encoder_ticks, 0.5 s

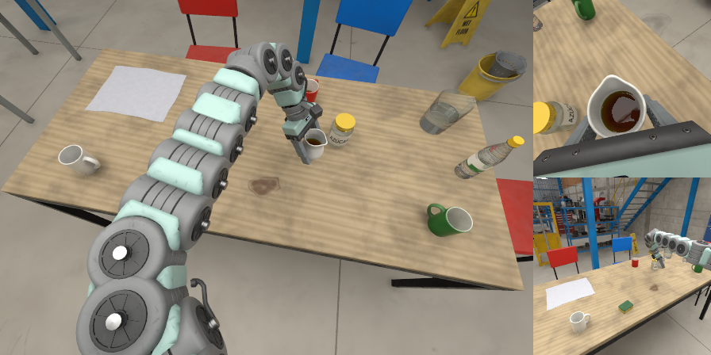R joints -69 32 29 -1 -33 -32 -76, 675 112 910, -2 -50 -87, -100 5 0, 75. Torso joints 230. Base. Camera 271 32 1535, 36 22 -91, 53 -85 0
1260,2408,2378,2034,1669,1687,1180,75,230,0,0,2048

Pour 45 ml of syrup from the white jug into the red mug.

1258,2409,2379,2034,1668,1687,1178,65,230,138,57,2133
